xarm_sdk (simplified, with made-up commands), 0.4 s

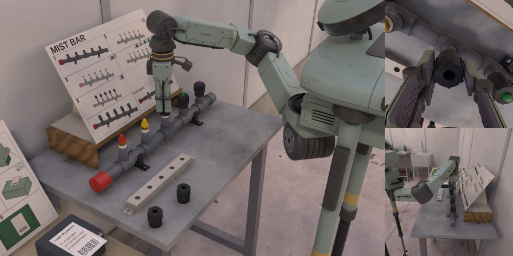R 663 62 142, 0 0 -100, 50 -87 0, 35. Base. Camera -69 1019 798, 47 -71 -53, -83 -55 0
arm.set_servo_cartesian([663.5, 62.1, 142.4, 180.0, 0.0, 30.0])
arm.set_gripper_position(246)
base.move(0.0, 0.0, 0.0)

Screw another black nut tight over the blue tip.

arm.set_servo_cartesian([663.6, 62.5, 126.7, 180.0, -0.1, 29.8])
arm.set_gripper_position(178)
base.move(0.0, 0.1, 0.0)
